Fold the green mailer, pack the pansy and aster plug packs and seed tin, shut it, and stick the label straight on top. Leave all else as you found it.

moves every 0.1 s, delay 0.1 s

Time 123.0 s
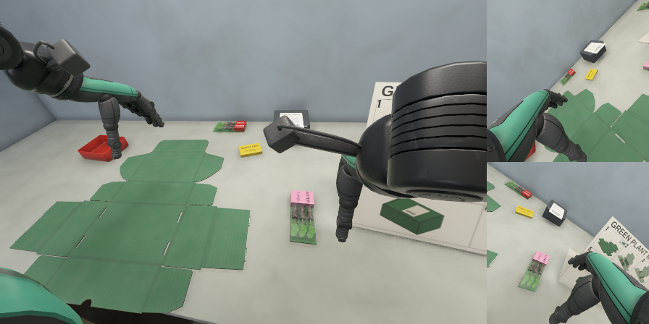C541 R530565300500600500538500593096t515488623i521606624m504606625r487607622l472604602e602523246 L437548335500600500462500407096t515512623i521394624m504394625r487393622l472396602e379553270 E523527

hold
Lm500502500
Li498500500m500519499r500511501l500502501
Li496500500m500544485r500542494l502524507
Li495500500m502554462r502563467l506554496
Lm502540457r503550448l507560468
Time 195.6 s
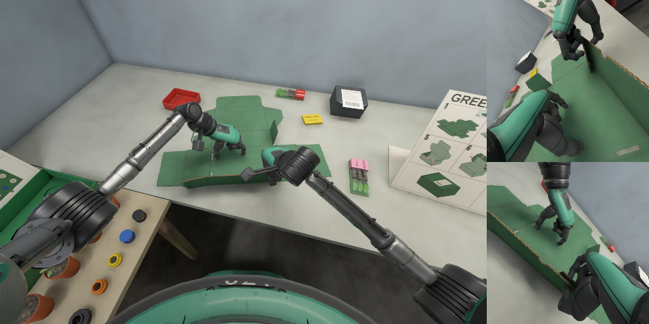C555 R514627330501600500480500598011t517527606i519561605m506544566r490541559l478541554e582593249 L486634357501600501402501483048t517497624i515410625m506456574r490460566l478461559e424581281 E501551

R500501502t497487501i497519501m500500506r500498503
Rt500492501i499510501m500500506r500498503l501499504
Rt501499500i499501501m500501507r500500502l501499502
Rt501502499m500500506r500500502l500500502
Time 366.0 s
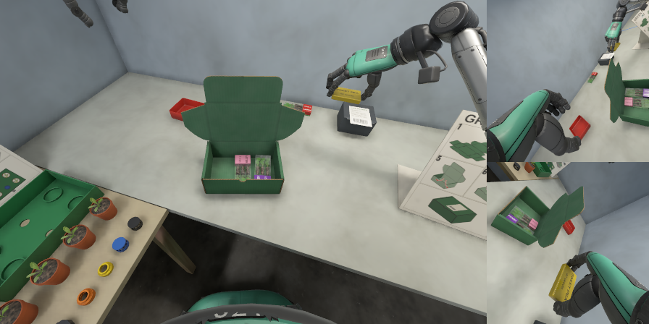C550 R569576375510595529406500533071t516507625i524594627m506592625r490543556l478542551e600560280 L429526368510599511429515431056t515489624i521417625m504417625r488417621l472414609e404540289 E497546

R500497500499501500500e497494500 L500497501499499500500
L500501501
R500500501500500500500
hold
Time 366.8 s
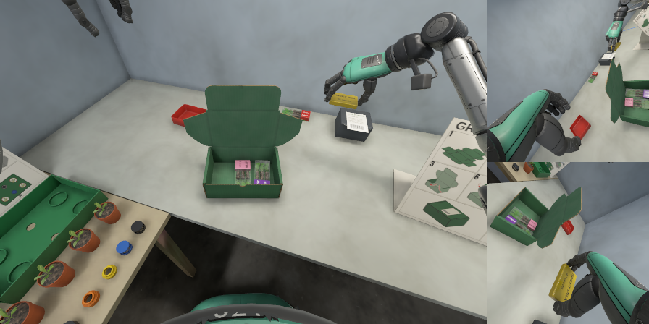C550 R569578376510595529406500533071t516507625i524594627m506592625r490543556l478542551e599560281 L429527369510599510430514430058t515490624i521416625m504417625r488417621l472414609e404540290 E497546

Lt500517500i502482500m502485501r501537478l504529494
Lt500519498i502482498m502480500r502538459l506543475
Li502490499m502484499r502524453l505536454
Rt499513499 Li501495499r501507470l501515462
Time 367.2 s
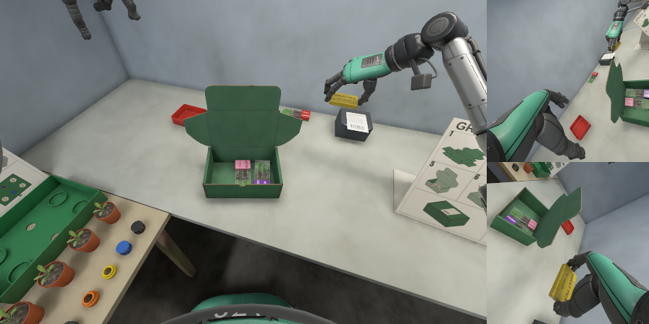C550 R569578376510595529406500533071t516507625i524594627m506592625r490543556l478542551e599560280 L429527369510599510430514430096t515510623i523396625m506396626r490459580l478460583e404540289 E497546

Ll500501478
Lt500501500r500499497l501500496
Lr500500498l501500496
Ll501500498
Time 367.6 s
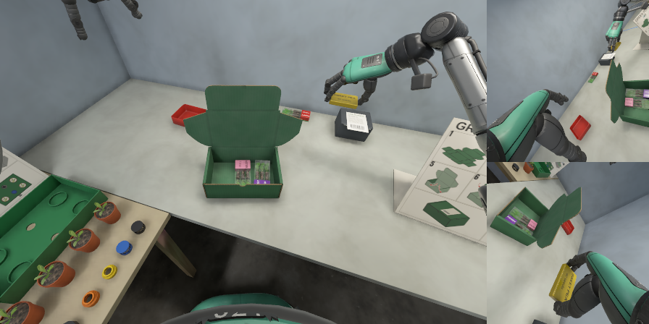C550 R569578376510595529406500533071t515507624i524594627m506592625r490543556l478542551e599560280 L429527369510599510430514430096t515512623i524394624m507394625r490459567l479462562e404540289 E497546

R498504490 L501505499499498499500t500490501i500505501m500505500
R494515471 L504516499498493496500t500488501i500510501m500511500
R491524455500501500500 L506525499497489493500t500489500i500512500m500512500
R490525447500503500500 L506528499496487492500t500489500i500511500m500512500
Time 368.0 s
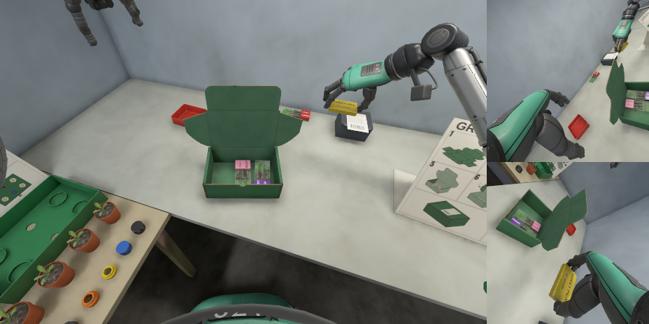C550 R567583366511595529406500534071t515507624i524594627m506592625r490543556l478542551e604565271 L431533369514599508437515424081t515501624i524405625m506404625r490460566l479461560e404546287 E497546

R487522445499508500500 L506529499496487492500t500487500i500512500m500512500
R483519445499514500500 L506530499495487492500t500486500i500513500m500512500
R474516453499519500500 L506530500495487492500t500488500i500511500m500512500
R461515468499521501500e498511484 L506529500496488492500t500490500i500512500m500512500
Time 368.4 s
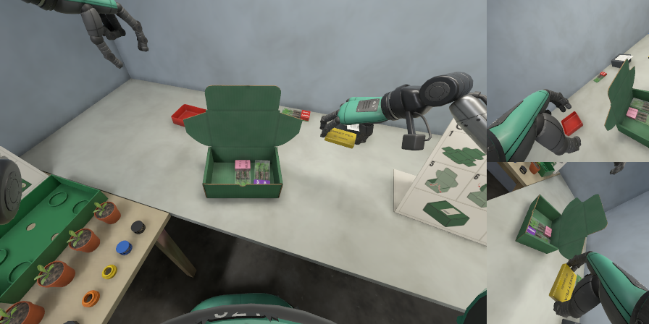C550 R561591345516595526414501551071t515507624i524594627m506592625r490543556l478542551e613565251 L433545369524597505454516413051t515485624i524420625m506419625r490460566l479461560e403557283 E497546

R451514485499522501500e481526507 L506530500496488492500t500491500i500511500m500512500
R445513499500522501500e466534524 L506530500496487492500t500499500i500502500m500501500l500500499
R443512506500521501500e457535533 L506530500495487492500t501488498i499506499m500506499r500500498l500500498
R442512508500520501500e450533534 L507530499495487493500t500499500i500503500m500504500r500500499l500500499
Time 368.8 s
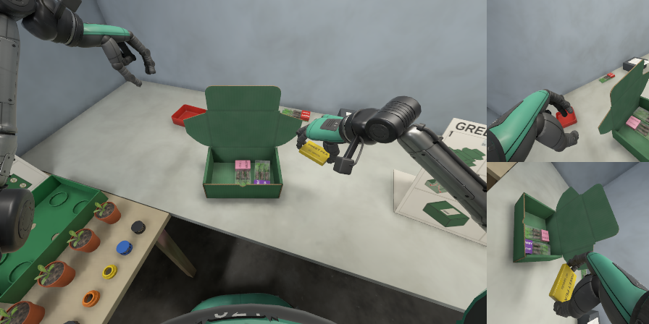C550 R540597342523595520433500574071t515507624i524594627m506592625r490543556l478542551e602578258 L436557369535594505473515405034t515477624i523429625m506427625r490460566l479461559e404567277 E497546

R442512507500520500500 L507530499496487493500t500498500r500500501
R442511507501520500500 L506529499496487492500t500492499i500505499m500504499r500499500
R442512507501520500500 L506530498496488492500t500501501i501500500m500501500r500500501l500500501
R443512508500521501500 L507530498496488492500t500502500i500499500m500499500
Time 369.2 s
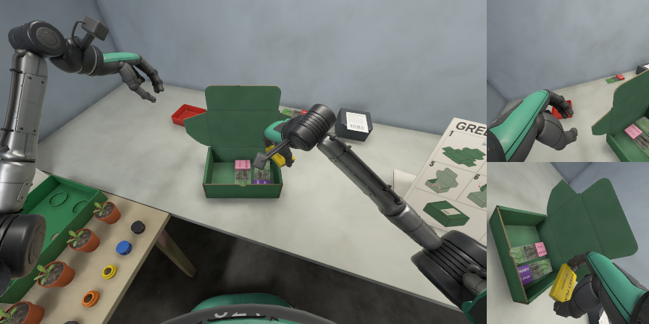C550 R516602344527595513456500590071t515507624i524594627m506592625r490543556l478542551e578587271 L439569369544590507492511401022t515471624i523434625m506433625r490460566l479461559e405576271 E497546

R443512508500521501500 L507530499496487492500t500504501
R443513508500520500500 L506530499495487493500
R442513508500520500500 L506530499495487493500
R442513508500520500500e439485516 L507529498496487492500
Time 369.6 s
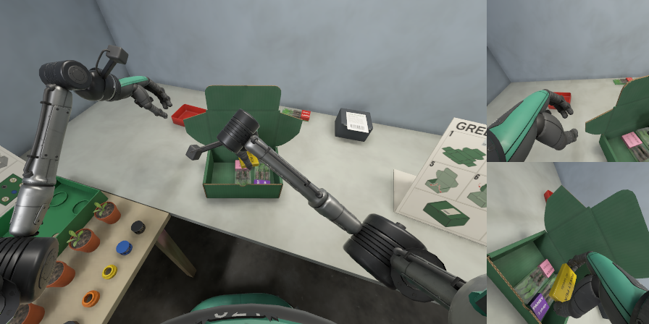C550 R492607347530595504484501599071t515507624i524594627m506592625r490543556l478542551e551588278 L442582368552585510511504401028t515475624i523432625m506431625r490460566l478461560e409583265 E497546

R453510506501516500500e454481516 L506524498497490493500
R475505503e478487510 L503513499498495497500
hold
R501500500500500501500
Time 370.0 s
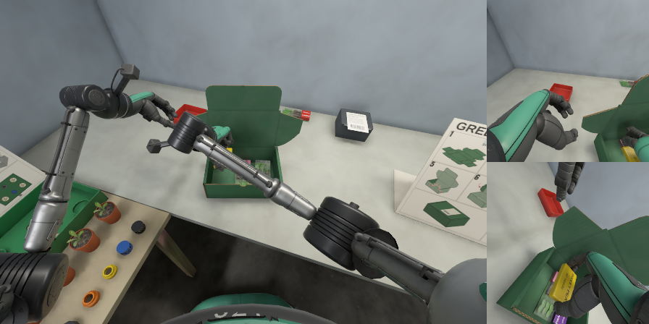C550 R480609348531595501498500600071t515507624i524594627m506592625r490543556l478542551e539582283 L444588368556582512521500402028t515475624i523432625m506431625r490460566l478461560e411587262 E497546

R502500500 L501499500500500500500
hold
hold
L499499500
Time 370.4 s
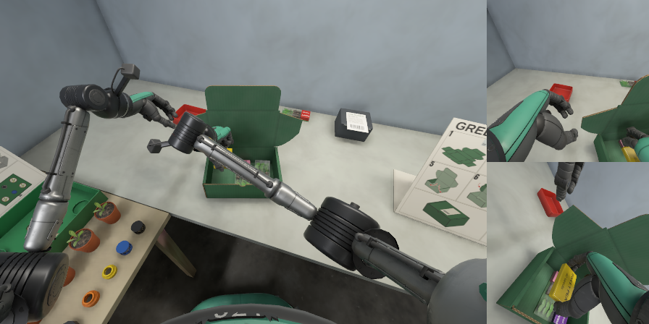C550 R480610348530595501499500600071t515507624i524594627m506592625r490543556l478542551e539583282 L444588368556582512521500402028t515475624i523432625m506431625r490460566l478461560e411587262 E497546

hold
hold
hold
R498515502e504498504
R497530503e508495507
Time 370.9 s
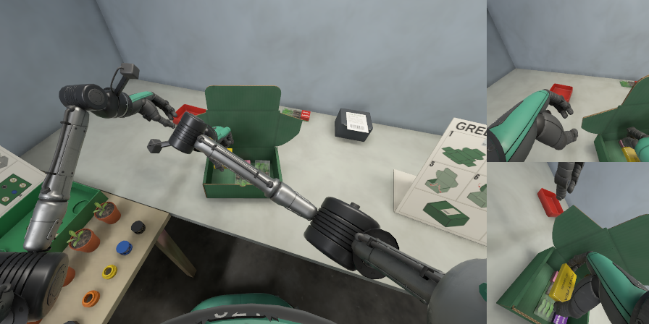C550 R479611348530595501498500600071t515507624i524594627m506592625r490543556l478542551e539582283 L444588368556582512521500402028t515475624i523432625m506431625r490460566l478461560e411586262 E497546

R499539503e508497505
R500539502e504501499
R500538500
R500533500
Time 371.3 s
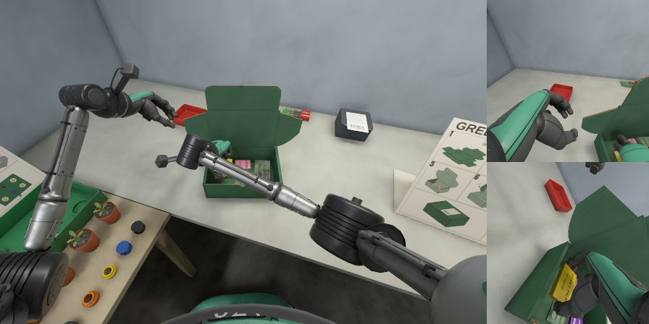C550 R479628349531595501499500600071t515507624i524594627m506592625r490543556l478542551e541582283 L444588368556582512521500402028t515475624i523432625m506431625r490460566l478461560e411586262 E497546

R500526499
R500518500e500500500
R500509500e501498503
hold
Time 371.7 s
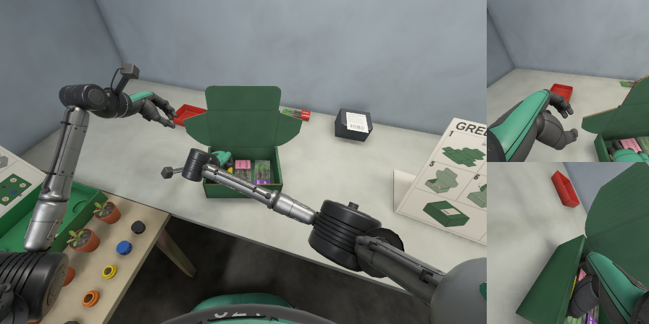C550 R479636349531595501498500600071t515507624i524594627m506592625r490543556l478542551e541583283 L444588368556582512521500402028t515475624i523432625m506431625r490460566l478461560e411586262 E497546

hold
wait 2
R500501500t500510500i499499500m500490499
R500502500t500503500i500499500m500497500
Rt500499500i500501500m500501500
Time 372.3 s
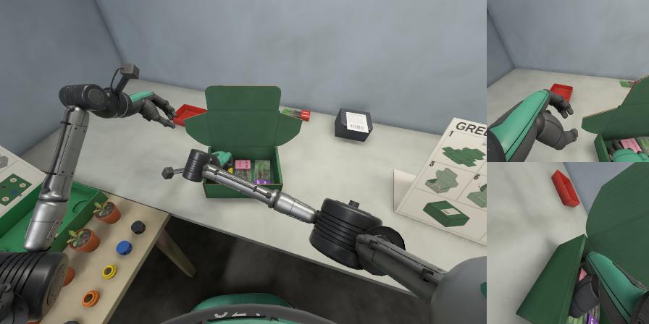C550 R479636349530595501498500600071t515507624i523594627m506592625r490543556l478542551e541583283 L444588368556582512521500402028t515475624i523432625m506431625r490460566l478461560e411586262 E497546

Rt500499500i500502500
Rt500499500i500503500m500502500
Rt500498500i500503500m500502500
Rt500496500i500503500m500504500
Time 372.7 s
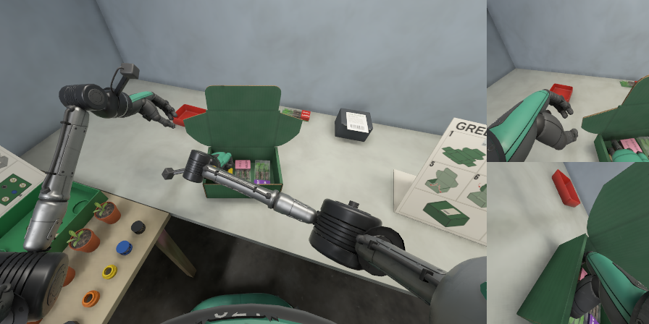C550 R479636349530595501498500600076t515505624i523597627m506594625r490543556l478542551e541583283 L444588368556582512521500402028t515475624i523432625m506431625r490460566l478461560e411586262 E497546

Rt500494500m500503500r500499502l500499501
R500496500t500504500i500503499m500497500r500498510l501497509
R500476499t500511500i500498499m500490500r500498510
R500454499t500512500i500494499m500488500 L500500500
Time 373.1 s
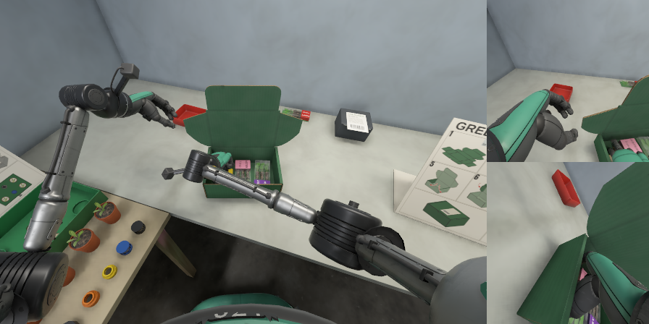C550 R479635349530595501498500600078t515503624i523598627m506595625r490541562l479539556e541583283 L444588368556582512521500402028t515475624i523432625m506431625r490460566l478461560e411586262 E497546

R502442499501500502500t500511500m500488500 L500501500
R506442498502500504500t500510500m500488500
R514446496505499510500t499509500i501495499m500488500e528498505
R521451494508498516500t499509500i500491499m500488500 L501501499
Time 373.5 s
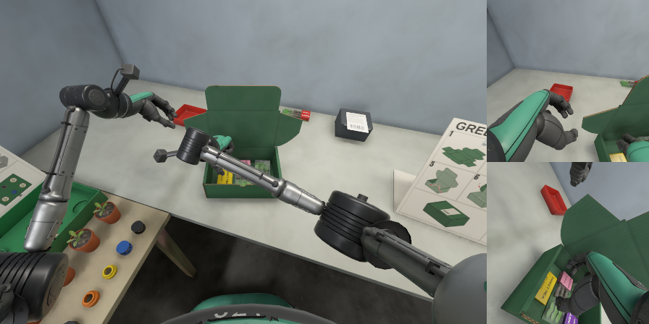C550 R480613349526597503498497600052t515518624i523591626m506578625r490540566l479539560e548581286 L444588368556582512521500402028t515475624i523432625m506431625r490460566l478461560e411586262 E497546

R526458493510498520500t500502500i500490500m500495500 L501501499
R528461493511498520500t500502500i500489500m500496500
R528459495510498519500t500502500i500488500 L500500500
R526455498509497518500i500488500
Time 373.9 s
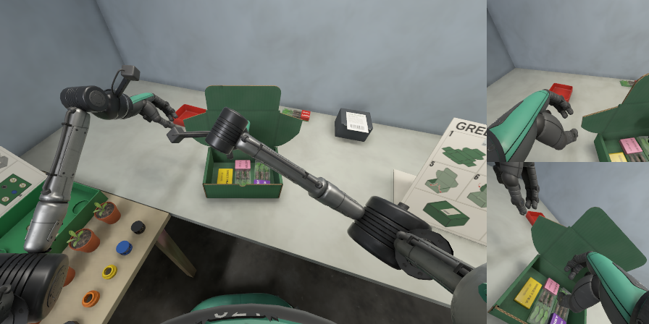C550 R490595347499598518498482598036t515523625i524578626m506570625r490540566l479539560e566584281 L444589368556582512521500402028t515475624i523432625m506431625r490460566l478461560e411587262 E497546

R522450502507497515500t500504499i500500499m500497499r500500499e529495495 L499501500
R520447505505497511500t500501500i500498500m500499500r500500499e519489504 L500501500
R518445508504498509500t500502500i500497500m500499500e511487510 L500501500
R517447511503498508500t501506498i500493499m500497499r500500499l500500499e506486512 L500501500
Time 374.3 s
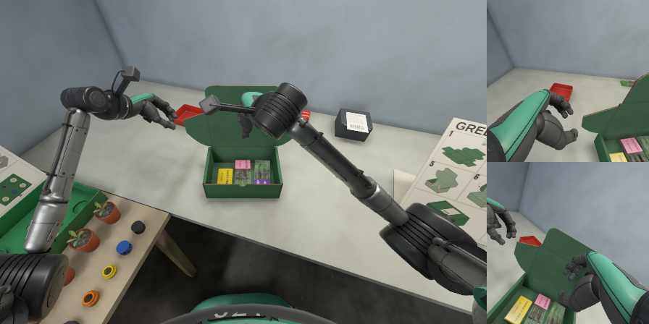C550 R498574349478594526499473596029t515526624i524572625m506568625r490540566l479539560e575581281 L444589368556582512521500402028t515475624i523432625m506431625r490460566l478461560e411587262 E497546

R516452521502498506500t500499500i500498500m500501500r500500501l500501500 L500501500
R514459533500499505500r500500501l500500501
R509474546498500503500l500500501 L500501500
R505486551497500502500
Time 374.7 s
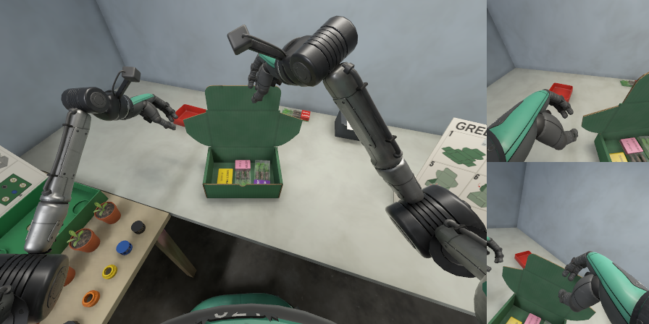C550 R504556359470591527500472596027t515526624i524568625m506568625r490540566l479539560e573573289 L444590368556582512521500402028t515475624i523432625m506431625r490460566l478461560e411587262 E497546

R503494535 L500501500
R501498514
hold
L500499499
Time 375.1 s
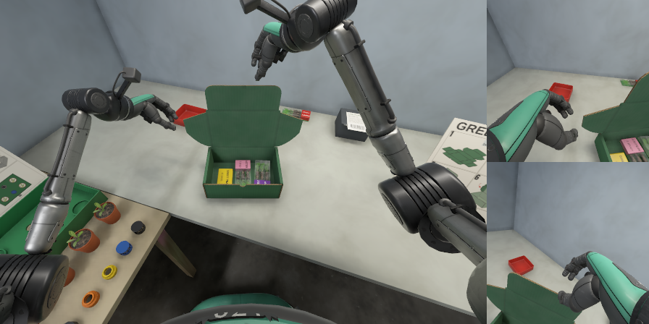C550 R505554371469592524499474597028t515525624i524568625m506568625r490540566l478539560e571570291 L444590368556582512521500402028t515475624i523432625m506431625r490460566l478461560e411587261 E497546

hold
hold
hold
R500500501
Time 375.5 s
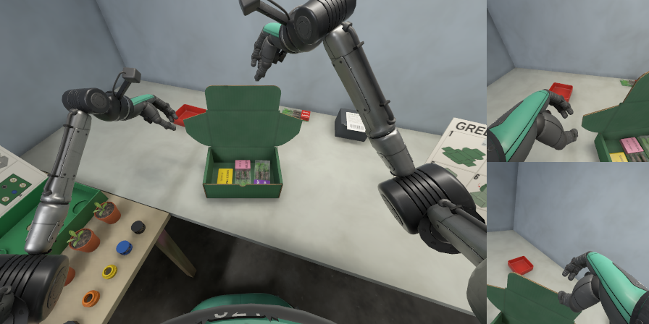C550 R505554371469592525500474597028t515525624i524568625m506568625r490540566l478539560e571570292 L444590368556582512521500402028t515475624i523432625m506431625r490460566l478461560e411587262 E497546

hold
R500500500
hold
hold
R499507497
